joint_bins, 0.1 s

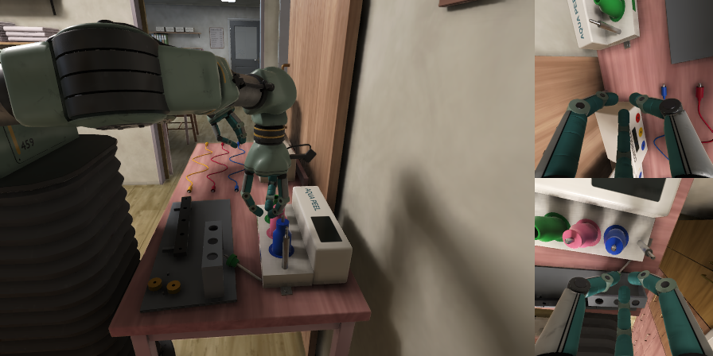R joints 101 16 -106 75 -108 99 -44, 574 -87 165, -2 -4 -100, -34 -94 5, 15, tips 0 -15 146, 13 8 146, -13 8 146. L joints 46 57 -29 124 100 -108 101, 511 292 200, 53 -21 -82, -82 -36 -44, 20, tips 0 18 146, 15 -9 146, -16 -9 147. Torso joints 363. Base. Camera 528 -599 475, 8 91 -42, 100 -8 2

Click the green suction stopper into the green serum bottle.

120 129 127 124 131 128 129 29 128 128 128 128 128 128 128 128 128 128 128 128 128 128 128 128 37 128 128 128 128 128 128 128 128 128 128 128 128 128
